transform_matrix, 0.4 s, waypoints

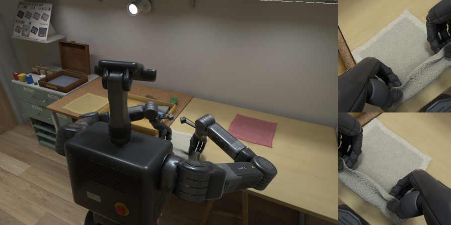R 463 -84 790, -40 17 -90, 91 17 -37, 4, tips 15 37 125, 21 57 126, 4 55 125, -13 49 122, -27 51 109. L 463 55 790, -40 -17 -90, -91 18 37, 5, tips 15 -35 124, 21 -54 125, 4 -54 125, -13 -49 122, -27 -50 110. Base. Camera -392 -356 1602, 77 35 -54, 41 -91 -1
right matrix: -0.091 0.913 -0.397 0.463 0.970 0.172 0.174 -0.084 0.227 -0.370 -0.901 0.790; gripper: 0.004; thumb: 0.015 0.037 0.125; index: 0.021 0.057 0.126; middle: 0.004 0.055 0.125; ring: -0.013 0.049 0.122; little: -0.027 0.051 0.109
left matrix: -0.100 -0.912 -0.398 0.463 -0.968 0.181 -0.172 0.055 0.229 0.369 -0.901 0.790; gripper: 0.005; thumb: 0.015 -0.035 0.124; index: 0.021 -0.054 0.125; middle: 0.004 -0.054 0.125; ring: -0.013 -0.049 0.122; little: -0.027 -0.050 0.110
base: 0.000 0.000 0.000

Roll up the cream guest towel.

right matrix: -0.097 0.923 -0.371 0.468 0.970 0.171 0.170 -0.085 0.221 -0.344 -0.913 0.781; gripper: 0.000; thumb: 0.015 0.039 0.124; index: 0.021 0.056 0.126; middle: 0.004 0.054 0.125
left matrix: -0.106 -0.922 -0.373 0.468 -0.969 0.179 -0.167 0.055 0.221 0.344 -0.913 0.781; gripper: 0.001; thumb: 0.015 -0.037 0.124; index: 0.021 -0.053 0.125; middle: 0.004 -0.053 0.125
